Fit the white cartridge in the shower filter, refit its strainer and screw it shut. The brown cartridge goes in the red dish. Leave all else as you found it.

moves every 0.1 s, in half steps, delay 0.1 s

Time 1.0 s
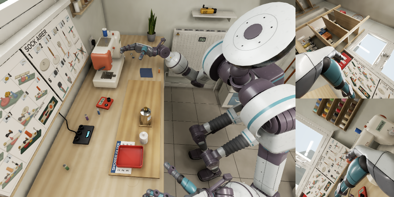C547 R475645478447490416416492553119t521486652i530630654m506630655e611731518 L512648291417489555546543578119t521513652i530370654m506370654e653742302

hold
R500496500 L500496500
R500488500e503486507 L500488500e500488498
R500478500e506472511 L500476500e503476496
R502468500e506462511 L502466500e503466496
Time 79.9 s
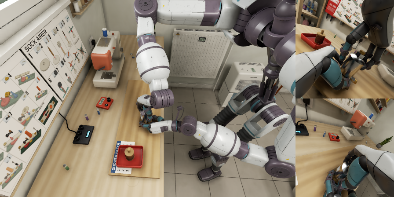C547 R498688392501600501431500572067t521514653i530601655m506602655e498575466 L501704390445547569578500562032t521476653i521404654m509444578e658694328

R504500499498388502500e512462571
R504498499498388502500t500502500i500498500m500498500e519484601
R504500499496394499500t500505500i500495500m500495500e531524635
R504500501496402499500i500495500m500495500e539528637
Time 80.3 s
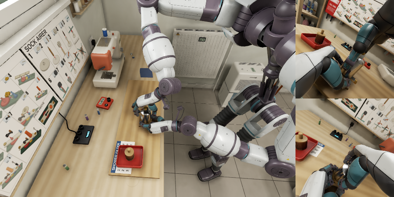C547 R499688391501600502400501500063t522516653i530599655m506599655e502572485 L501705390445547569578500562032t521476653i521404654m509444578e658694328

R501498504496426501500t500504500i500495500m500495500e538522608
R500494500496452501500t500499500i500495500m500495500e529518576
R502500498496476499500i500495500m500495500
Ri500495500m500495500
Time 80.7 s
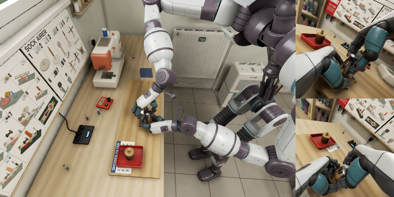C547 R499688392500600502408501461056t522517653i530592655m506593655e507576500 L501705390445547569578500562032t521476653i521404654m509444578e658694328

Ri500495500m500499500
Ri500495500
R500500500498504500500i500495500m500501500
R498500500500524500500t499508499i500497499m500496499
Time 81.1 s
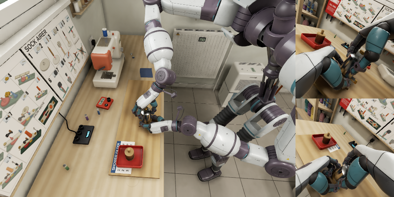C547 R499688392500600500408500462054t522516653i530588655m506593655e508576501 L501705390445547569578500562032t521476653i521404654m509444578e658694328

R498500502500550500500t500521497i499490497m500492498
R498500500500578500500t502532494i499482495m501489497
R498500502502598500500t503534493i499480495m501488497e474552418
R500502502502608500500t503534493i499479494m501486496
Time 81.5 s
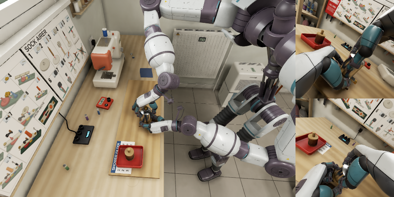C547 R498688392501600499401501514049t521520653i530587654m506592655e504585491 L501704390445547569578500562032t521477653i521404654m509444578e658694328

R500502502504610501500e481560413
R502502502504612499500m500485496e480526407
R504502503504612499500e476472396
R506502501504612499500e479444401
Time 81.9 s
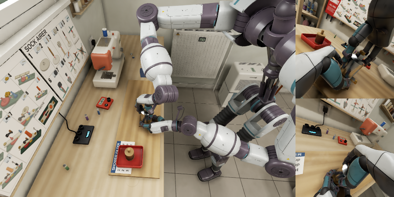C547 R497688393500600499443501582049t522520653i530587654m505592655e500589473 L501704390445547569578501562032t521477653i521404654m509444578e658694328

R506502499502612498500e487456427
R506502499500612498500e495486460
R506502501501612496500
R506502499499612496500e504536521
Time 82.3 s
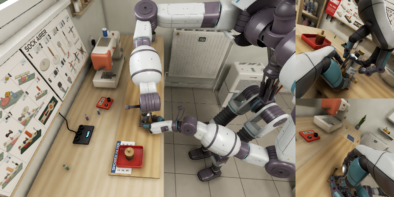C547 R498688394499600501521500598049t522520653i530587654m505592655e498585464 L501704390444547569578501563032t521477653i521404654m509444578e658694328

R506504499498612498500
R507504497498612498500
R505504497496612497500e515530566
R505504497496612497500e520534581
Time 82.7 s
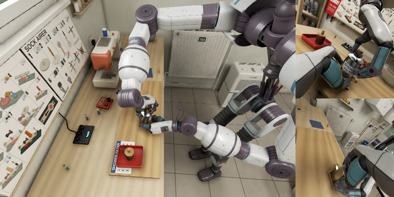C547 R499688394499600501586500550049t523520653i530587654m505592655e501592474 L501704390445547569578500563032t522477653i521404654m509444578e658694327

R505504497496612497500
R503504496496612499500
R503504494496612499500
R501502492496614499500
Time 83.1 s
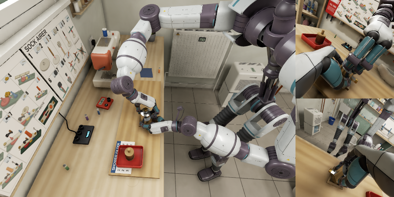C547 R500688394499600502596502471049t524520653i530587654m505591655e507596495 L501704390445547569578500562032t523476653i521404654m509444578e657694327

R499502494496612499500
R499502494494604499500
R499502496494592501500t499529494i499482496m501489497e539482576
R497500495496572501500t499512499i500492499m501495499
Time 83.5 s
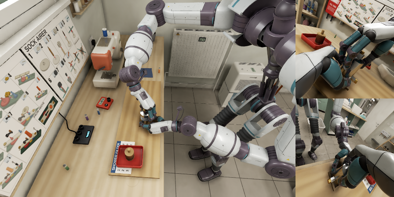C547 R501688394500600502549502413049t524520653i530587654m505591655e515594513 L501704390445547569578500562032t522476653i521404655m509444578e657694327

R497500495496552501500t501500500i500501500m500500501
R498502498496528499500t501500500m500501500
R498500500496510501500t500501500
Rt499500500i500501500m500501500
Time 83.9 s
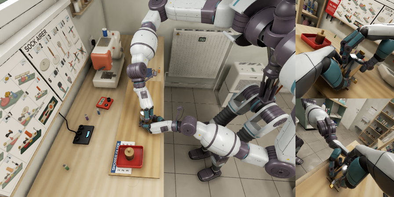C547 R501688393500600501526500404053t525517654i530589654m505593655e518592517 L501705390445547569578500563032t522476653i521404655m509444578e658694328

Rt499499500i500502500m500502500
R498500498500500500500t498496500i500508500m500506500
Rt497494499i500512500m500508499
R500500500500482500500t496495499i500509500
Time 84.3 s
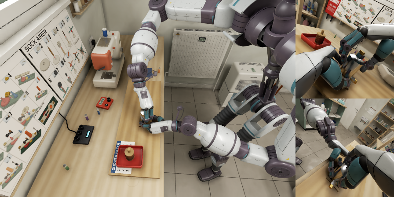C547 R501688393500600500526500403064t523513654i530597655m505598655e518592517 L501705390445547569578500563032t521476653i521404655m509444578e658694328

R500502502500456500500t497499500
R500502502500432500500t499502500m501501500 L500500500
R500502502500414498500t500504500
R500500502502402498500
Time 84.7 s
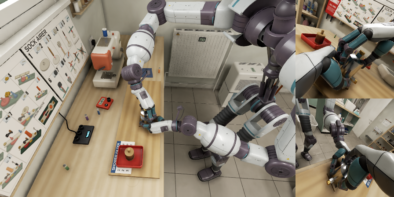C547 R500688394500600499566500425068t521513653i530601655m506601654e514597510 L501705390445547569578500562032t521476653i521404655m509444578e658694328

R498500500502394498500e453502400
R498500500502390500500
R498500500502388500500
R498500502504388501500
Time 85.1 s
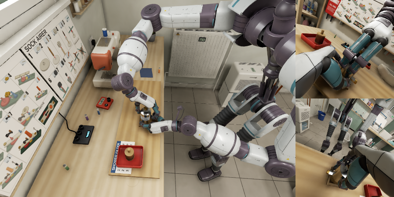C547 R500688394500600498600500495066t521514653i530601655m506601654e505597490 L501705390445547569578500562032t521477653i521404655m509444578e658694328

R496500499504388501500e469480397
R496500497504388501500
R496500497504388503500
R498500500504388503500e485468432
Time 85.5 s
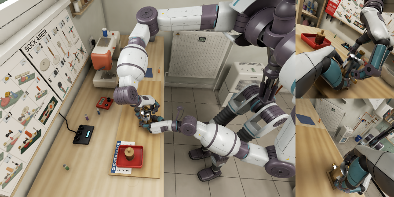C547 R499689394501600498571500570066t521514653i530601655m506601654e500593472 L501705390445547569578500562032t521477653i521404655m509444578e658694328

R496498499504388503500
R496498497503388505500
R499500496501388504500e493454472
R499500496502388502500
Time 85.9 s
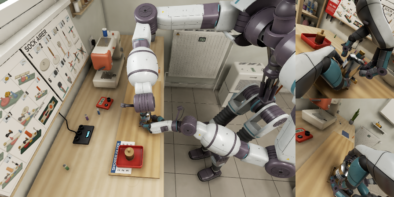C547 R498689393501600499496501600066t521514653i530601655m506601654e498585464 L501705390445547569578500562032t521477653i521404655m509444578e658694328

R499500496502388502500
R501498496500388502500e501442516
R502498498498388502500
R502498498498388502500e510454559
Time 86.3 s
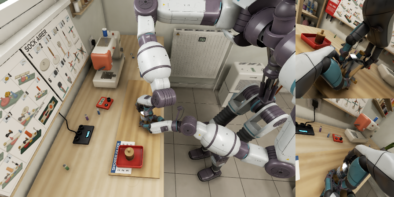C547 R498689392501600501424500565066t521514653i530601655m506601654e499573467 L501705390445547569578500562032t521477653i521404655m509444578e658694328

R502500498498388502500e516474584
R504500499498390500500t500503500i500496500m500497500e524502616
R506500501498396500500t500505500i500495500m500495500e536528640
R504498503496414501500t500505500i500495500m500495500e539528627
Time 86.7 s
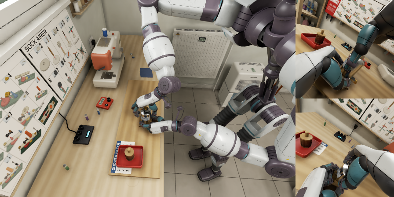C547 R499689391501600502400501499063t521516653i530599655m506600654e501571481 L501705390445547569578500562032t521477653i521404655m509444578e658694328

R502498502494438501500t500504500i500495500m500495500e534520595
R502500500496464499500t500499500i500495500m500495500e522516559
Rt499499500i500495500m500495500
Ri500495500m500495500
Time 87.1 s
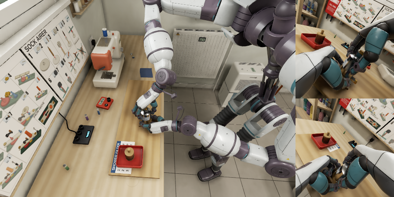C547 R499688392500600501408501461055t522517653i530592655m506593654e507575500 L501705390445547569578500562032t521477653i521404655m509444578e658694328

Ri500495500m500501500
R500500500498498500500i500495500
Rt500507499i499497499m500497499
Rt501520498i499490498m500492499
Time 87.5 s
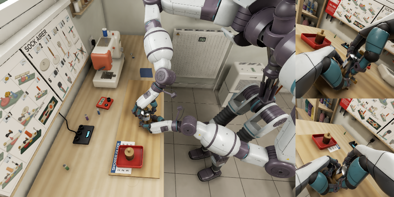C547 R499688392500600500408500460053t522516653i530588655m506592654e508575501 L501705390445547569578500562032t521477653i521404655m509444578e658694328

R500500500500514500500t502531494i499483495m500489497e502528502
R498500500500538500500t502534493i500480495m500489497e497552491
R498502502500566500500t502535492i500478494m500487496
R498502502500588500500
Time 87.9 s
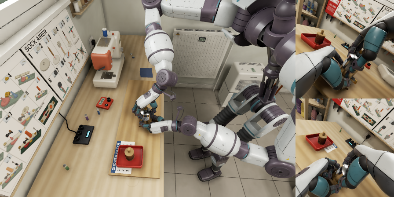C547 R499688392501600500402501478049t522519653i530587654m506591654e508581501 L501704390445547569578500562032t521476653i521404655m509444578e658694328

R498502500502602500500e470544407
R500502500504610501500
R502502502504612501500e480542407
R504502503502612498500e479498403
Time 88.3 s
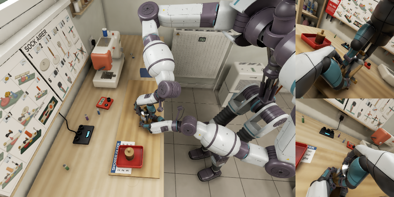C547 R498688393500600499420500560049t522520653i531587654m505592654e502594481 L501704390445547569578500562032t521477653i521404654m509444578e658694328

R506502501502610498500e476450396
R506502499502610498500e480440407
R506502499503612496500e489458435
R506502499501612496500e497490471
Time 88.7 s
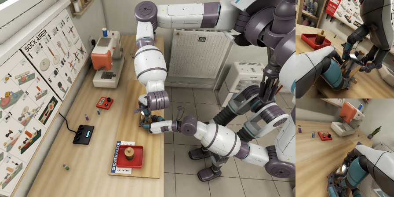C547 R498688394499600500490500599049t523520653i531587654m505592654e498584464 L501704390444547569578501563032t521477653i521404654m509444578e658694328

R506502499498612498500
R506504499498612498500
R507504497498612498500e507534542
R505504497496612497500t500533492m501486496
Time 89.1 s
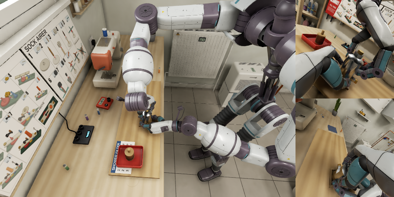C547 R499688394499600502566499575049t523520653i531587654m505591654e499589468 L501704390444547569578501563032t521477653i521404654m509444578e658694328

R505504497496612497500
R503504496496612499500e525540590
R503504496496612499500
R503504494496612499500
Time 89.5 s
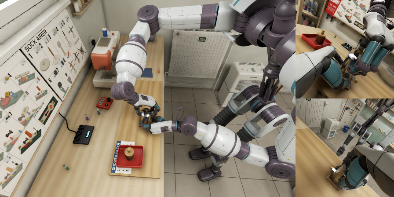C547 R500688394499600502600501502049t523520653i531587654m506591654e504596486 L501704390445547569578500563032t522477653i521404654m509444578e658694327

R501502494496608499500
R501502494496600499500e538500594
R499502494496590499500t499533492
R497502493496580501500
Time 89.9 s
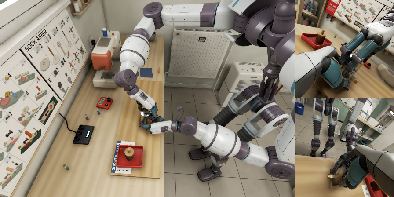C547 R501689394500600503576501435049t521520653i531586654m506591654e511596505 L501704390445547569578500562032t522476653i521404655m509444578e657694327

R497502495496568501500
R497500495496556501500
R495500495496544501500t506535493i498481495
R495500495496534501500 Lt503471493
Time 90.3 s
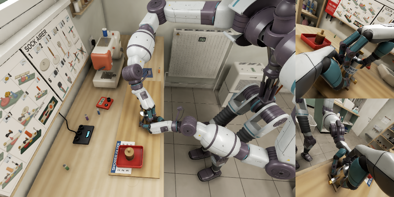C547 R501689393501600501544501410049t513519652i532584654m507592654e516594514 L501704390445547570579500562031t520475652i521403655m509444578e657694326

R492500497498522502500t513535493i498483495
R492500497498512502500t515536493
hold
R492502497
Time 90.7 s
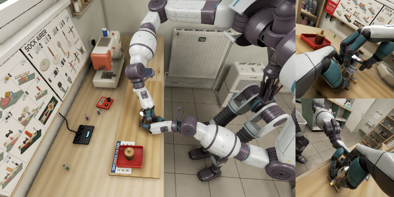C547 R502689393501600500537500407047t519520653i531582654m507591654e517594516 L501704390446547570579500561031t521474652i521402655m509444578e657694325

hold
Rt504518498i499493498m500493498 Lt501486498i502519498
Rt499500500i500499500m500499500 Lt501500500i500501500
Rt500499500i500501500m500501500 Lt500501500i500499500
Lt500501500
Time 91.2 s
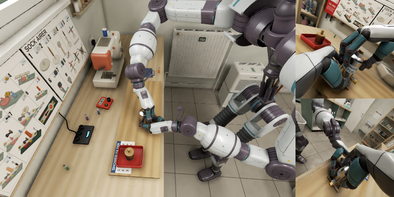C547 R501688393501600500536500407050t518517653i532583654m507592654e517594516 L501704390445547570579500562033t521475652i521399655m509444578e657694326

Rt500501500i500501500m500501500 Lt500501500
Rt499500500i500501500m500501500 Lt500501500i500501500
Rt499497500i500505500m500505500 Lt500506500i501497500m500500501
Rt500495500i499515500m499508500 Lt500509501m500501506
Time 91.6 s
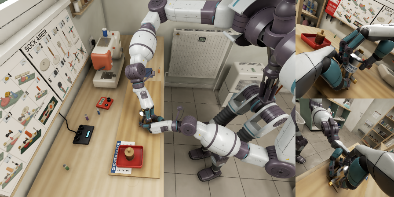C547 R501689393500600500535500406055t519515653i532587654m507595654e517594516 L501704390445547569578500562037t521478652i521398655m509444578e658694328

Rt501496500i498517500 Lm500503509
Rt502499500i498511500m499502500 Li500500499m499502509
Rt502502500i499502500 Li500502499m499500507
Rt501503500 Li500502500m500499505
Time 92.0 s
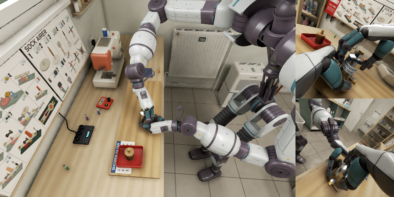C547 R501689393500600500535500406069t520512653i530602654m506600654e517594516 L501704390445547569578500562043t521485653i522397654m509446588e658694328

R500490500t501499500i500503500m500504500 L505492495t500504500i500497500
R500474500t500494500i500507500m500508500e499480504 L513480484t500507500i500493500m500500502
R500452500t500491500i500509500m500510500 L524466470t500503500i500498500
R502434500 L534456457t500504500i500497500e522484445
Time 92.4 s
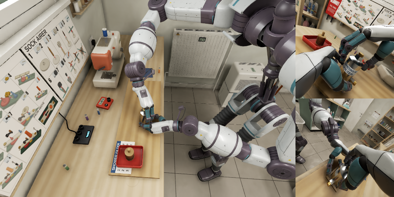C547 R500683393500600500535500406079t521509653i530608654m506608655e517590517 L503700387445547569578500563051t521490653i522393654m509446593e660693324

R506424509499500506500 L544448447t500506500i500495500e530478432
R513422521496500511500 L552442438t500507500i500494500e538470423
R522426536491500519500 L554440434i500496500
R530438550487500526500 L552440434t500502500
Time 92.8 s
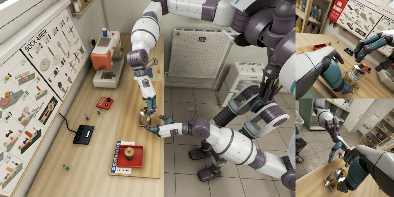C547 R503667397492600496535499406085t521505653i530610654m506611654e523582526 L514688374445547569578500563060t521497653i521388654m508446593e668687309

R535448557485500530500 L544450445
R535452557485500530500 L533462461
R533456555485500530500 L518480479
R532460550485500528500 L506492491
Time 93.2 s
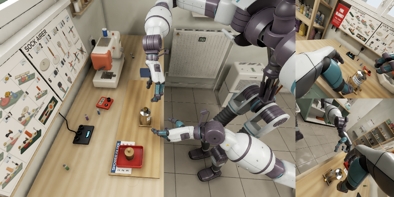C547 R509656408469594485535497406085t521505653i530610654m506611654e542580546 L521680365445547569578501562061t521498653i521387654m508446593e674681298

R525466541488500522500
R519476530493500515500
R509488516496500510500
R503496505
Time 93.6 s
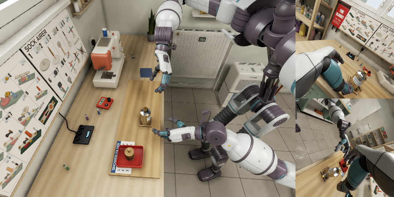C547 R513650415457588479535495407085t521505653i530610654m506611654e555580555 L521679365445547569578501562061t521498653i521387654m508446593e674681298

hold
hold
hold
hold
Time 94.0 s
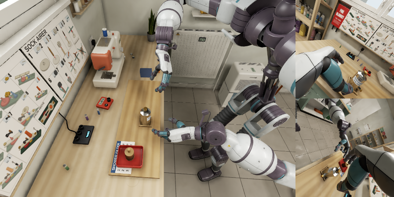C547 R513650415457588479535495407085t521505653i530610654m506611654e556580555 L521679365445547569578500562061t521498653i521387654m508446593e674681298

hold
hold
hold
hold
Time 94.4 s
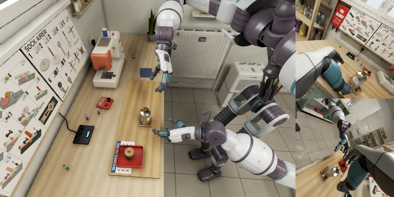C547 R513650415457588479535495407085t521505653i530610654m506611654e556580555 L521679365445547569578501562061t521498653i521387654m508446593e674681298

hold
hold
hold
hold
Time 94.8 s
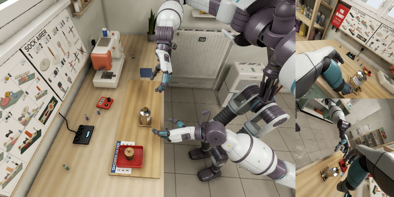C547 R513650415457588479535495407085t521505653i530610654m506611654e556580555 L521679365445547569578501562061t521498653i521387654m508446593e674681298

done
